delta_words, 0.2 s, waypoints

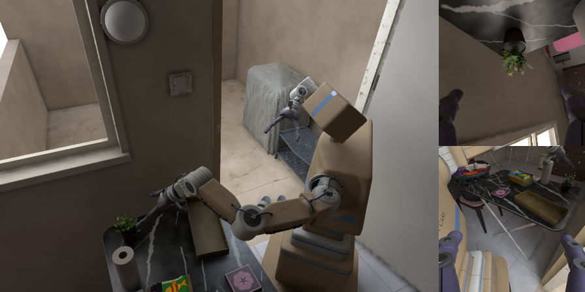R 290 785 1131, -41 47 -78, -87 5 49, 126, tips 0 -74 146, 0 74 147. L -266 880 769, -74 66 11, -15 0 -99, 126, tips 0 75 146, 0 -74 147. Camera 1742, 1 60 80, 100 -1 0

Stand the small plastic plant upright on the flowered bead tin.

R left 4 down 28 away 2 tipnear 1 tipright 1 L right 1 down 23
